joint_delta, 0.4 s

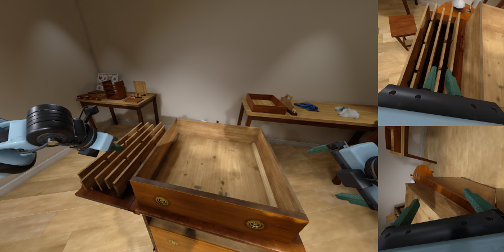R joints 91 63 -46 131 -121 92 120, 510 -299 1069, 67 -1 -75, -67 -45 -59, 110. L joints 97 78 -56 129 -111 79 48, 491 358 1050, 61 -1 -79, -3 -100 -1, 23. Torso joints 418. Base. Head 13 30. Camera 198 19 1350, 85 19 -50, 22 -98 0

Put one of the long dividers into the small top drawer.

R500501501503501501502500 L500503501503501499501500 B559515495
